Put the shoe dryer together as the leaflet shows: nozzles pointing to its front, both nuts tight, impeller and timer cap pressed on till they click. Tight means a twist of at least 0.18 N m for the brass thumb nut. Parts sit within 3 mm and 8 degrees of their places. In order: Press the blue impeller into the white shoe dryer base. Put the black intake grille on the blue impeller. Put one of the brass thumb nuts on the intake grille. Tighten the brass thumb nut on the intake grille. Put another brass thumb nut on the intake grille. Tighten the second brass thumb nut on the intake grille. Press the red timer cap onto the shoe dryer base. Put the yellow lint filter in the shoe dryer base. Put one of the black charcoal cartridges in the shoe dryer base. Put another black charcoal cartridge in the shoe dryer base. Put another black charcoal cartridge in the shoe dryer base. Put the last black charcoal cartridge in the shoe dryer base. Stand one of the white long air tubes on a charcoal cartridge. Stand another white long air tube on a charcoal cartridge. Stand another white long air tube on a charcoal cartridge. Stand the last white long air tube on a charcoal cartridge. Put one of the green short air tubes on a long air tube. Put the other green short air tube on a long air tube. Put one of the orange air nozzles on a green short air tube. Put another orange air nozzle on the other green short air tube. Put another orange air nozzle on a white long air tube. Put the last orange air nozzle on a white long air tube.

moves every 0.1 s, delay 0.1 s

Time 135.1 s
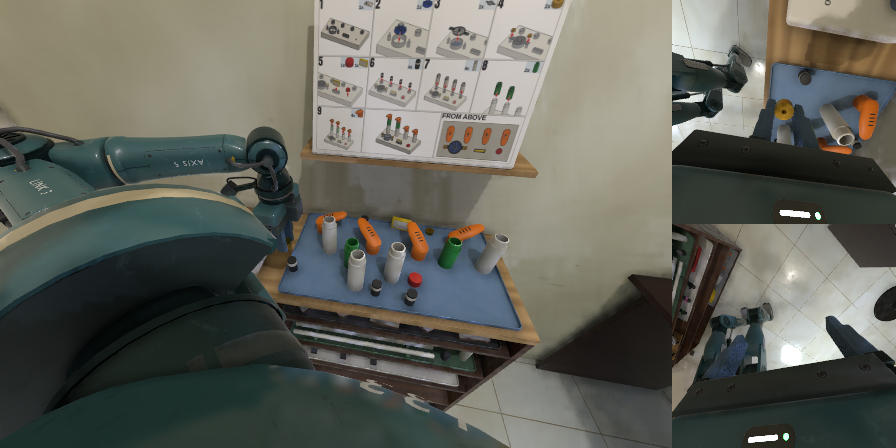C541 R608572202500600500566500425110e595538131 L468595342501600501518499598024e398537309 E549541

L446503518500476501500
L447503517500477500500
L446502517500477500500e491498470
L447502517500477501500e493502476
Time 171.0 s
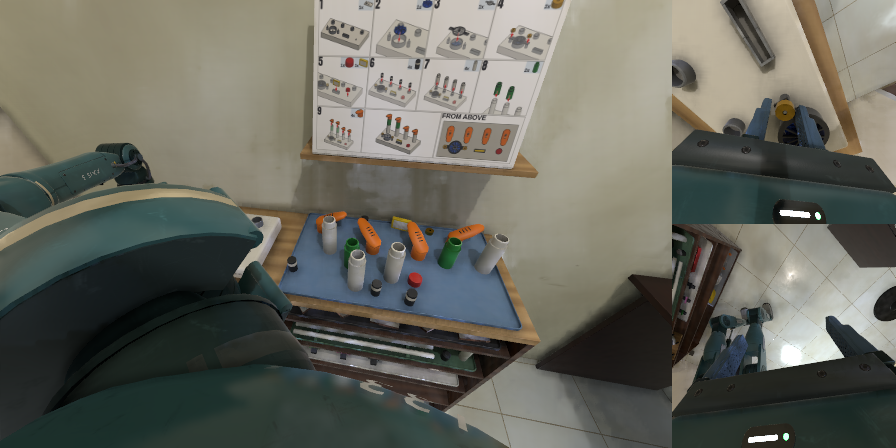C541 R608571202500600500566500425110e595537131 L383612371501600501426501433034e393544297 E549541

L500499500500444500500
L500500500500445500500
L500500500499445500500e501500500
Re500500500 L500500500499445500500
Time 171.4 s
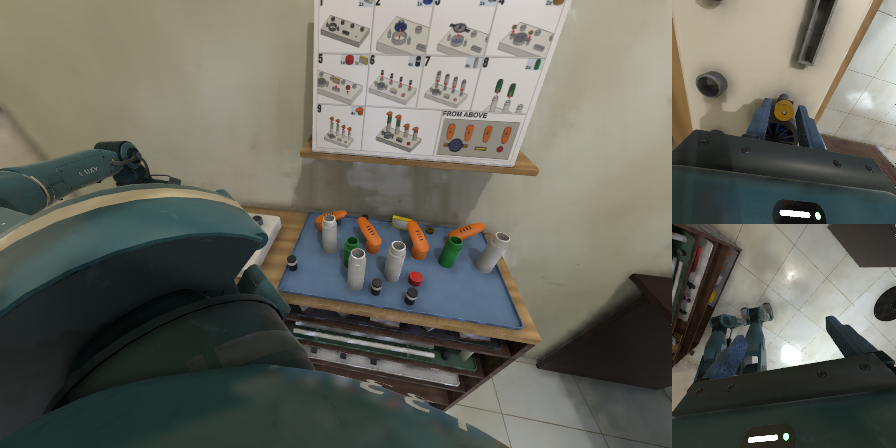C541 R608572202500600500566500425110e595538131 L383612371501600500507500400034e393543298 E549541

L500501501500446500500
L500501500500445501500
L500499500500445501500
L500500500500445500500
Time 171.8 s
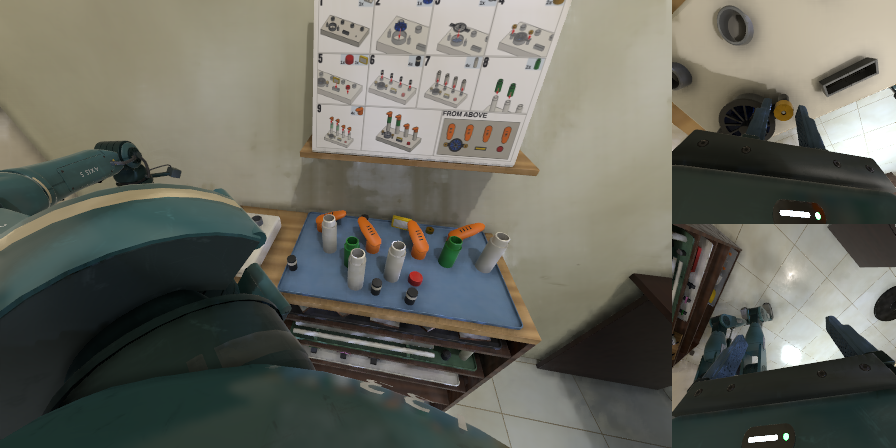C541 R608571202500600500566500425110e595538131 L383611371501600500576500435034e393543298 E549541

L500500500500445500500e500499500
L500500500500445500500
L500500500500446500500
L500500500500445500500e500499500
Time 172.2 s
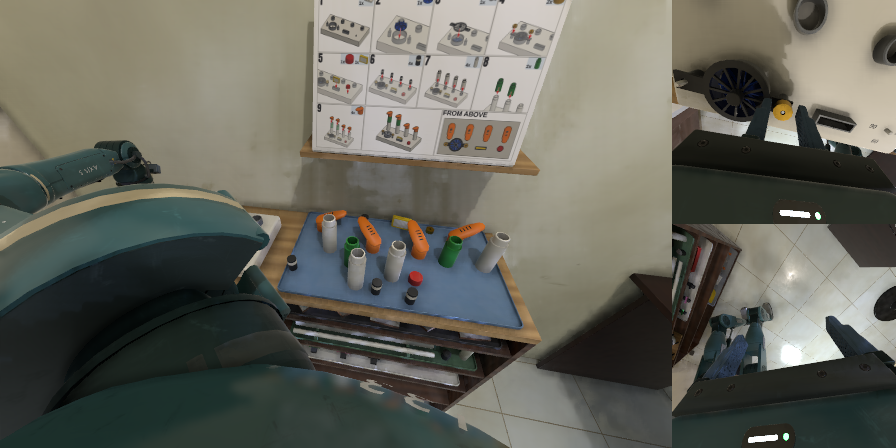C541 R608571202500600500566500425110e595538131 L383611371501600501600499508034e393541298 E549541

L500500500500445500500
L500500500500449500500e500499499
L500500500499467500500
L500500500499487500500
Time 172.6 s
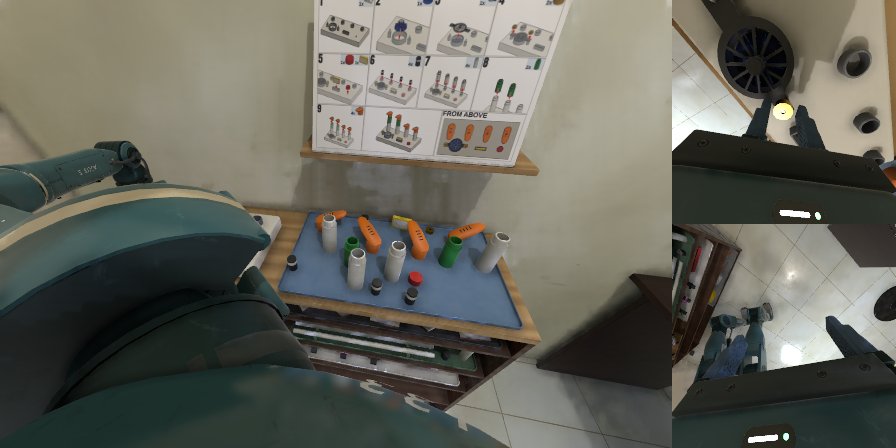C541 R608571202500600500566500425110e595538131 L383611371501600501574499567034e393541298 E549541

L500500500500498500500
L500500500500500500480
hold
L500500500
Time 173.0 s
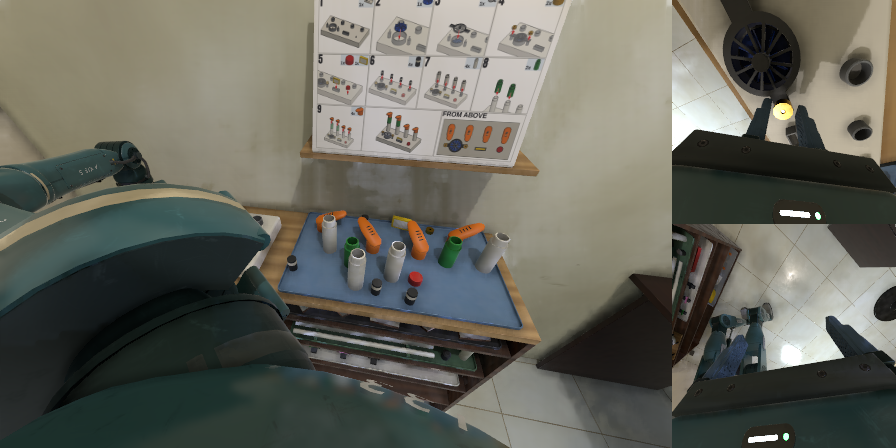C541 R608571202500600500566500425110e595538131 L383612371501600500571499570026e394541298 E549541

hold
L501500501501504500500
L501500501501522500500e499502498
Re500501500 L501500501501543500500
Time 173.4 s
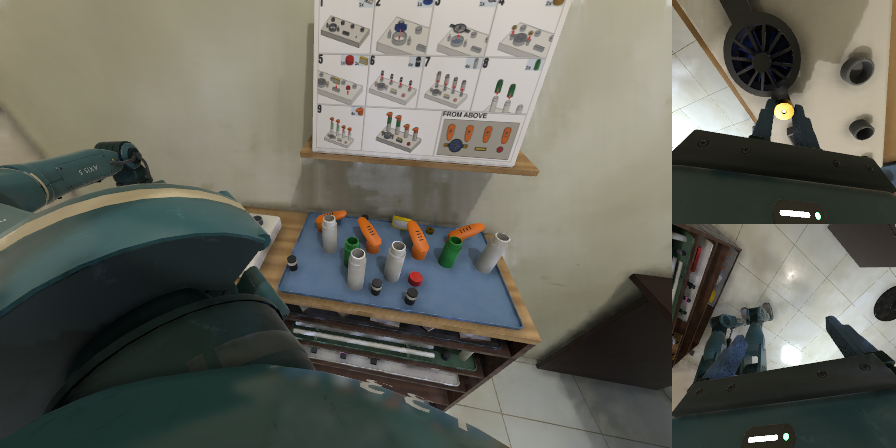C541 R608571202500600500566500425110e595538131 L383611371501600500574499567025e394541298 E549541

L501500501500554500500e500503500
L501500501500556500500
L501500500500556499500e500505500
L501500501500556499500
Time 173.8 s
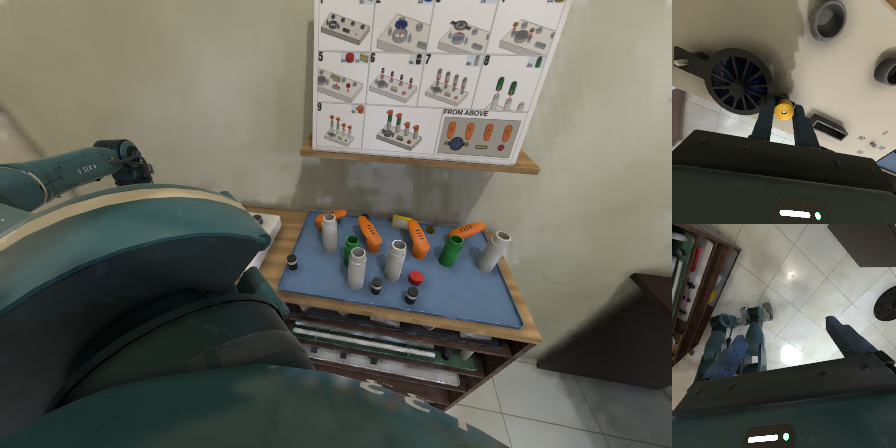C541 R608570202500600500566500425110e595538131 L383611371501600500599499487025e393541298 E549541

L501500500500556499500
L501500499500556500500e500501498
L500500499500555499500
L501501500500556499500e500503500
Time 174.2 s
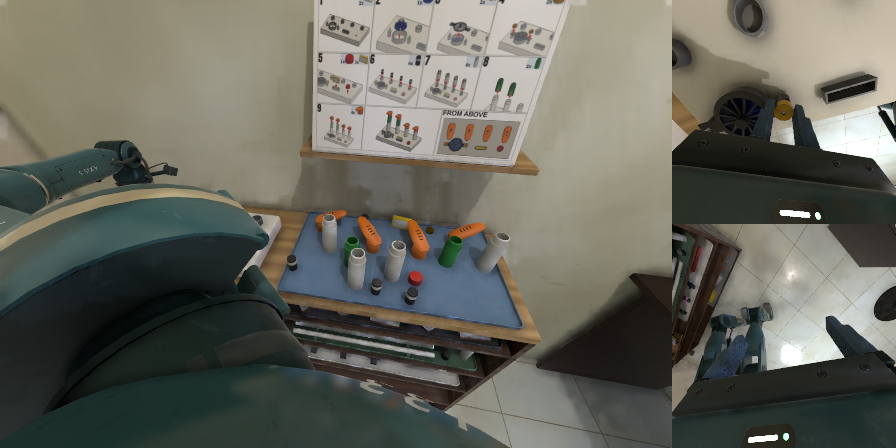C541 R608571202500600500566500425110e595538131 L383612371501600500561500420026e394543298 E549541

L500501500500556500500
L500500500500556500500e500502500
L500500500500556500500
L500500500500556500500e500502500
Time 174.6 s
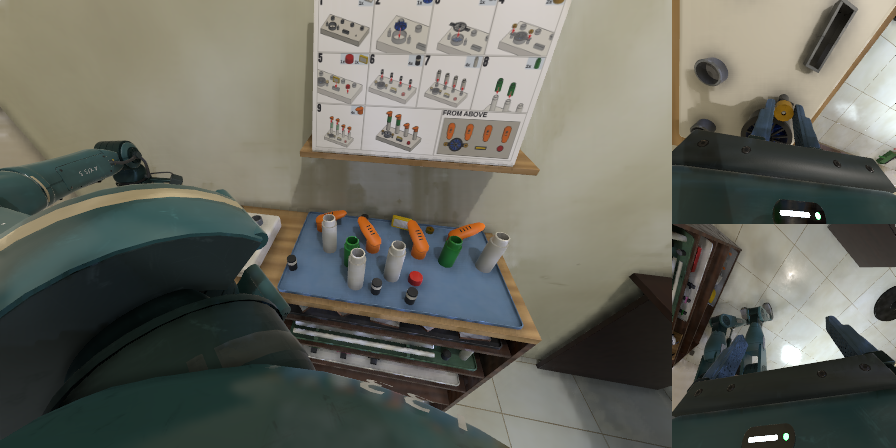C541 R608571202500600500566500425110e595538131 L383611371501600501485501401025e393543297 E549541

L500500501500556500500
L500500501500551499500
L500500501500533500500e500503502
L501500501500513500500
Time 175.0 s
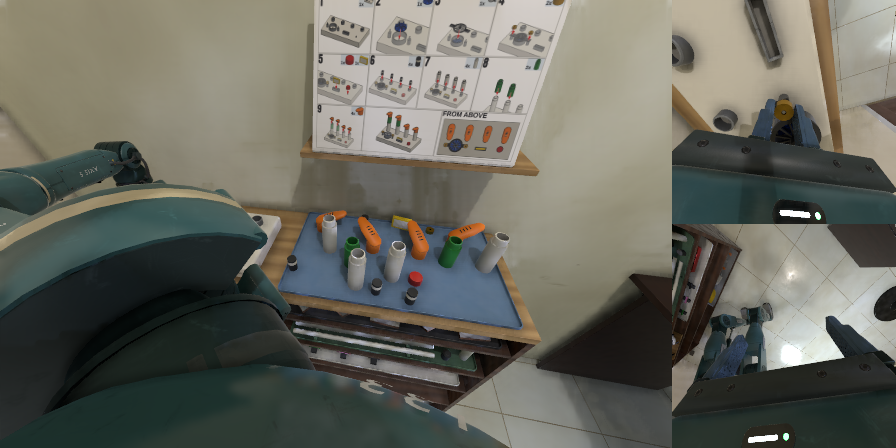C541 R608571202500600500566500425110e595538131 L383611371501600500427501432025e393543298 E549541

hold
hold
L501500501500513500500
L501500501500523500500
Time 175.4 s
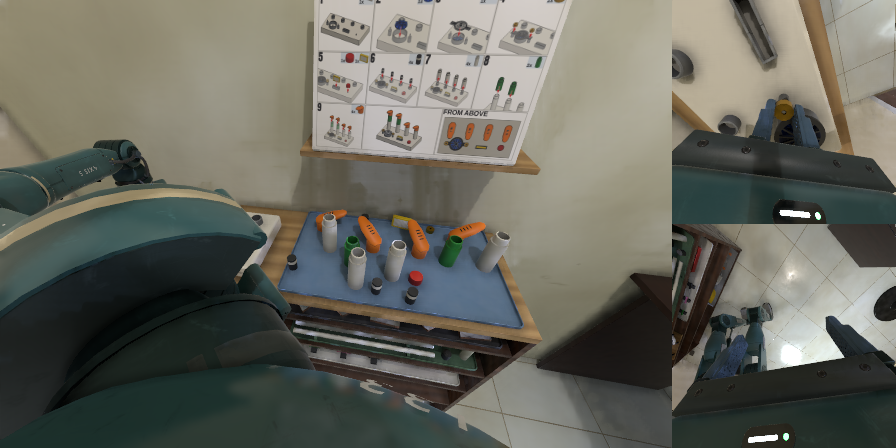C541 R608570202500600500566500425110e595538131 L383611371501600500424501435025e393543297 E549541

L501500501501519499500
hold
hold
L501500501500500500500
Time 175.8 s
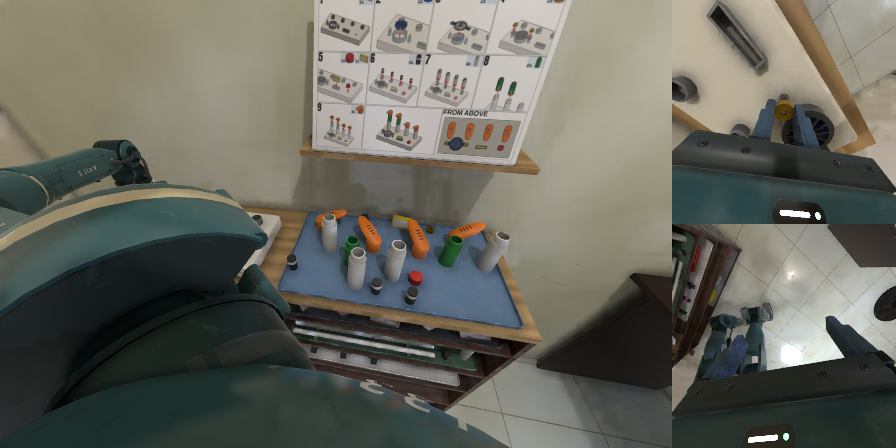C541 R608570202500600500566500425110e595538131 L383611371501600500412501452024e393543297 E549541

L501500501500501500500
L501500501500508500500
L501500501500515500500
L501500501501513500500
hold
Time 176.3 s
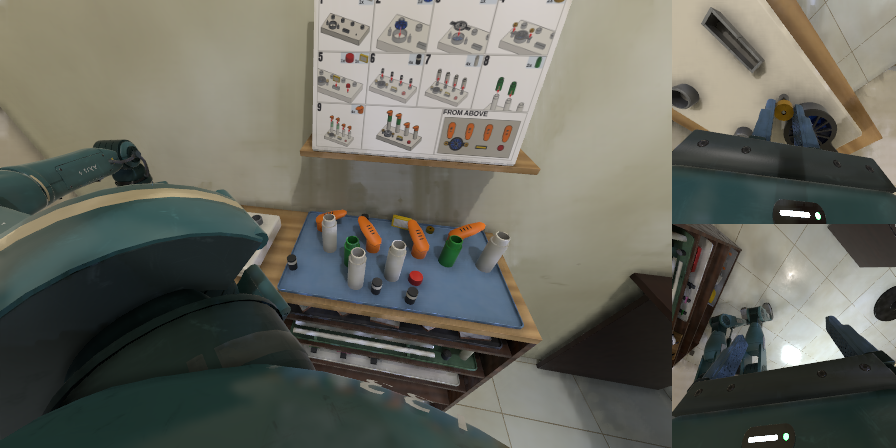C541 R608570202500600500566500425110e595538131 L383611371501600500407501464025e393542297 E549541

hold
L501500501500501500514
L501500501500500500510
hold
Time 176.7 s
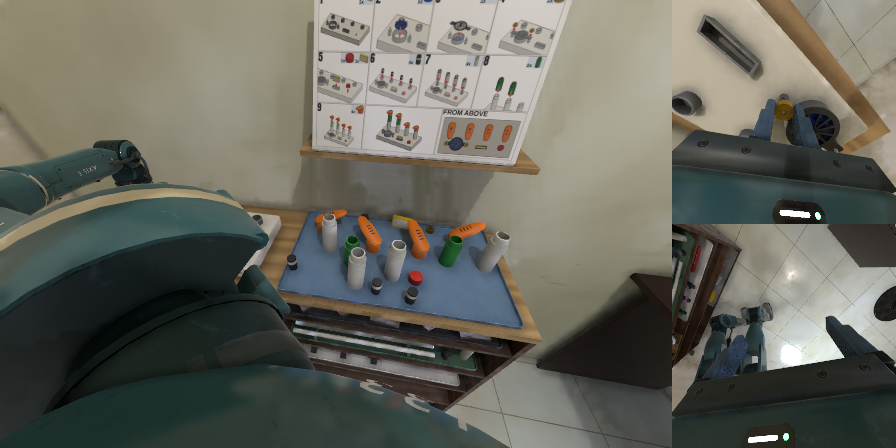C541 R608570202500600500566500425110e595538131 L383611371501600501406501467029e393542297 E549541

hold
L500500499500497500500
L500500500500478500500e500504501
L500500500500458500500
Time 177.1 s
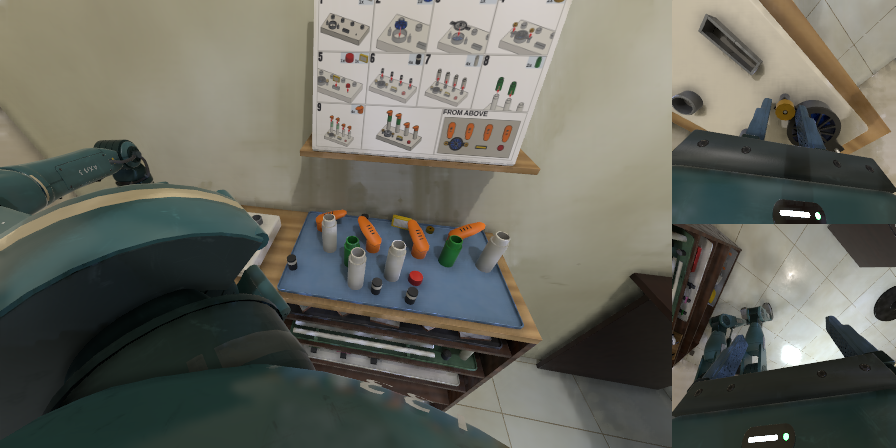C541 R608570202500600500566500425110e595538131 L383611371501600501407501462034e393543297 E549541

L500501500500448500500
L500501500500446500500e500500501
L500500500500445500500
L500500500500445500500
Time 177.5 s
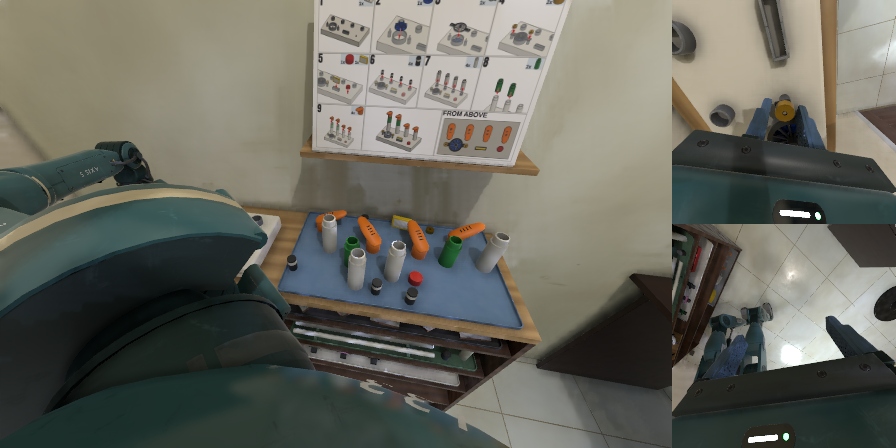C541 R608571202500600500566500425110e595538131 L383611371501600501458501409034e393543298 E549541

L500500500500445500500e500500500
L500500500500446500500
L499500500500445500500e500500499
L500500500500445500500
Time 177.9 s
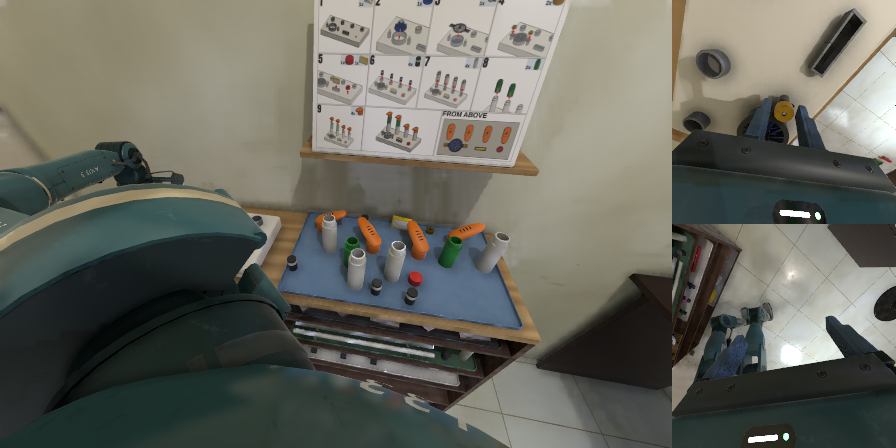C541 R608571202500600500566500425110e595538131 L383612371501600501535500406034e393543298 E549541

L500500500500445500500e500499499
L500500500499445500500
L500500500500445500500e500500499
L500500500500445500500
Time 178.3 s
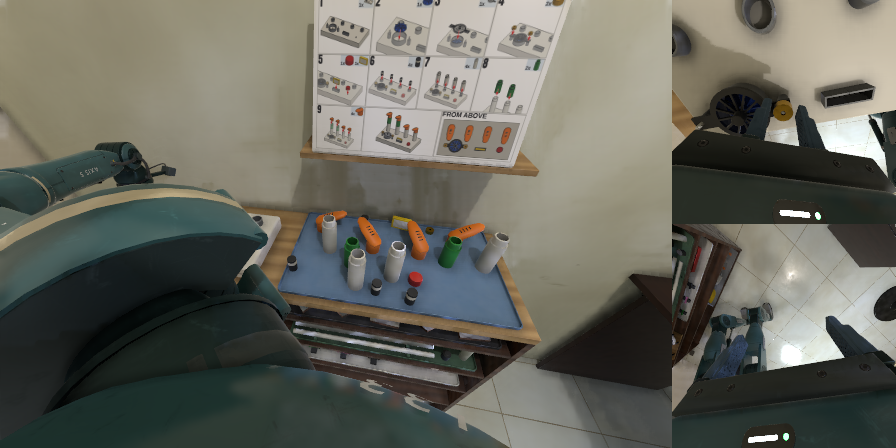C541 R608571202500600500566500425110e595538131 L383612371501600500591499459034e393542298 E549541

L500500500500445500500e500500498
L500500500499445500500
L500500500499446500500e500500501
L499500500500449501500
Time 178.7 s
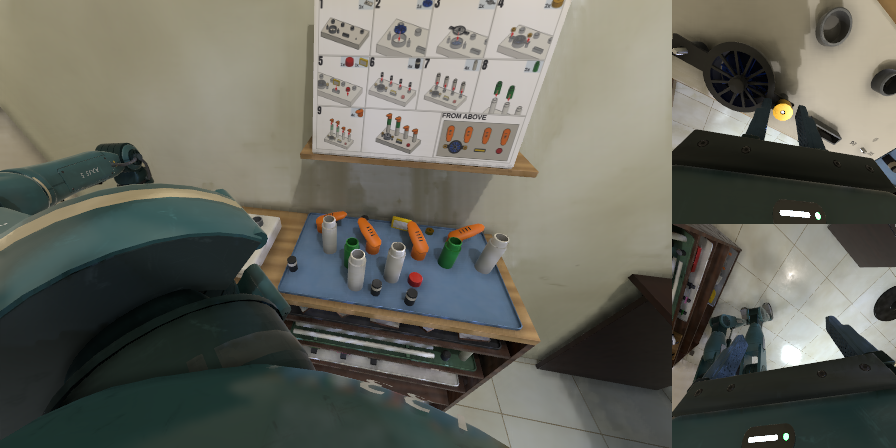C541 R608572202500600500566500425110e595538131 L383612371501600500593499537034e393542298 E549541

L500500500500467501500
L500500500500487500500
hold
L500500500500500500480
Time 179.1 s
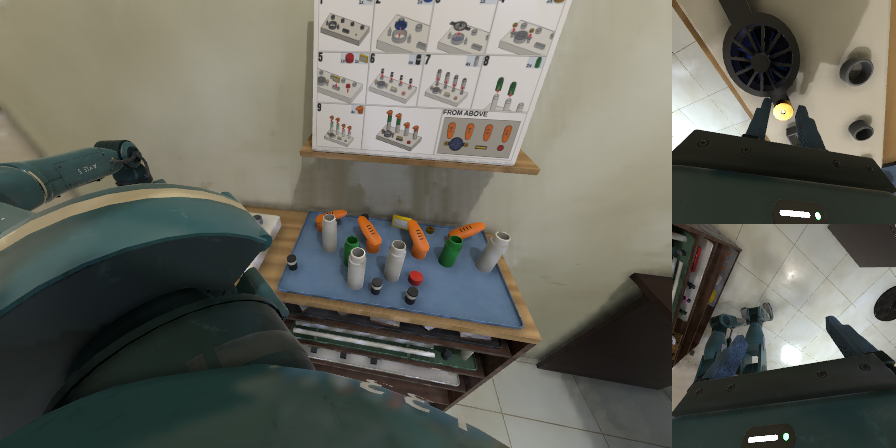C541 R608570202500600500566500425110e595538131 L383611371501600501571499570034e393540298 E549541

hold
hold
hold
L501500500500504500500
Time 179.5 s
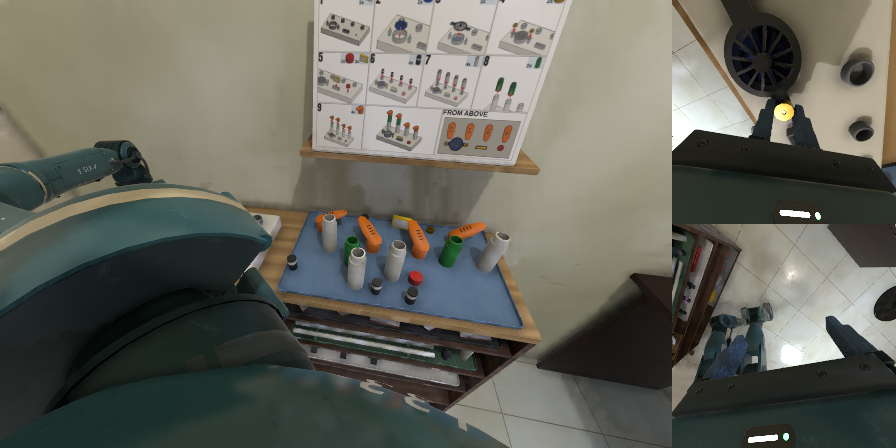C541 R608570202500600500566500425110e595538131 L383611371501600501571499570025e393540298 E549541

L501500500500523500500e500504500
L501500501500543499500
L501500501500553499500
L501500501500556500500e500503500
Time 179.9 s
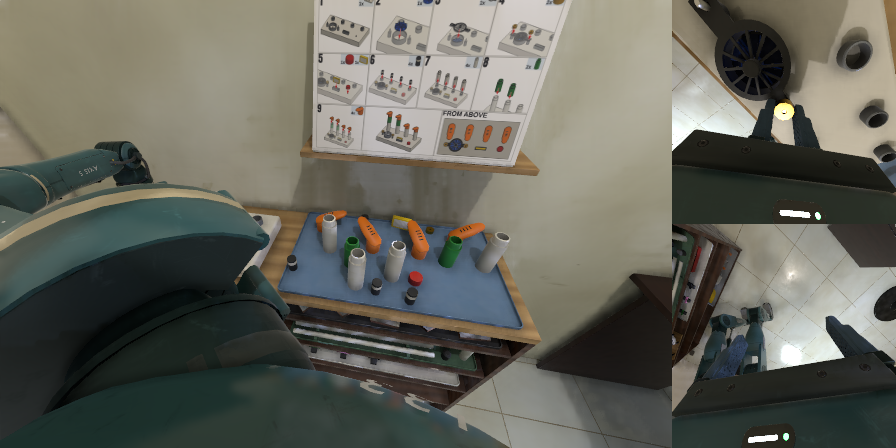C541 R608571202500600500566500425110e595538131 L383612371501600500593499536025e394541298 E549541

L501500501501556499500
L501500501501555499500
L501500500500556499500e500502501
Re499496499 L501500499500556499500
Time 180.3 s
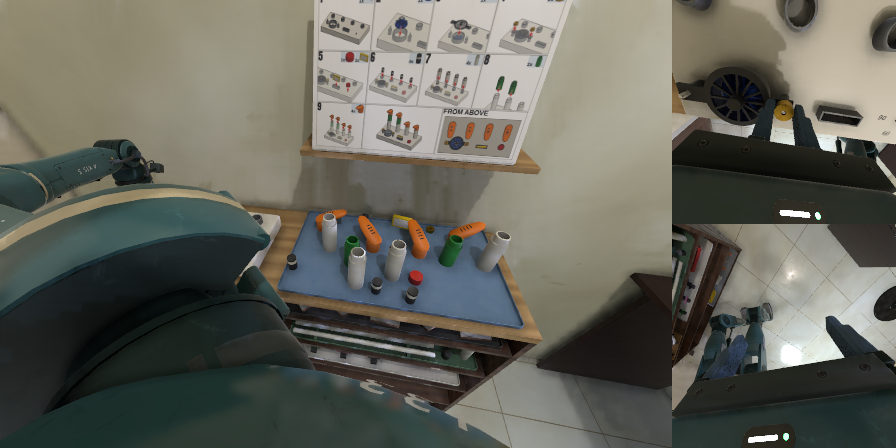C541 R608570202500600500566500425110e595538131 L383611371501600501595500468026e393541298 E549541

L501500500500556499500e500502500
L500500500500556499500
L500500499500556500500
L500500500500556500500e500503501
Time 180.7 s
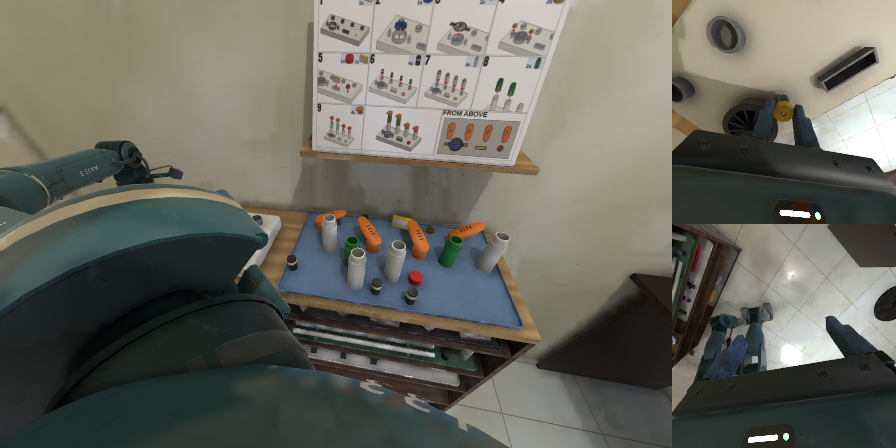C541 R608570202500600500566500425110e595538131 L383611371501600501533500406025e393542298 E549541

L500500500500556500500
L500500500500556499500
L500500501500556500500e500502502
L500500501500552500500
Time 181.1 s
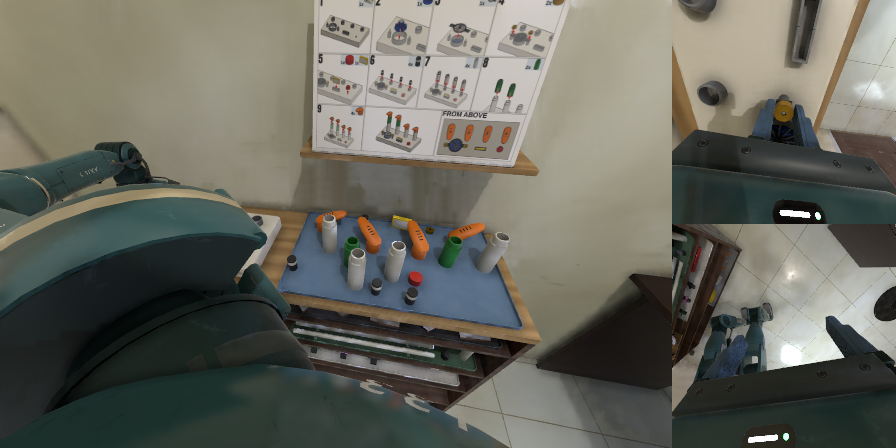C541 R608571202500600500566500425110e595538131 L383612371501600501465501406026e393543297 E549541

L500500501500534500500
L500500501500514500500
hold
hold
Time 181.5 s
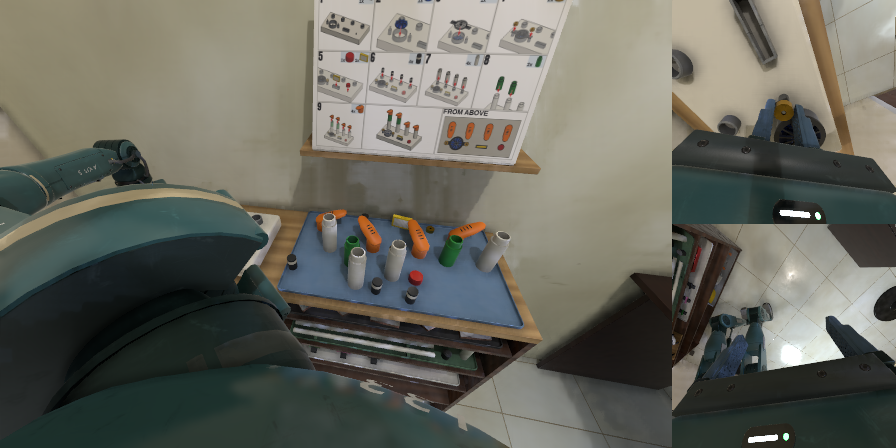C541 R608570202500600500566500425110e595538132 L383611371501600500425501434025e393542298 E549541

L501500501500513500500
L501500501500523500500
L501500501500518500500
hold
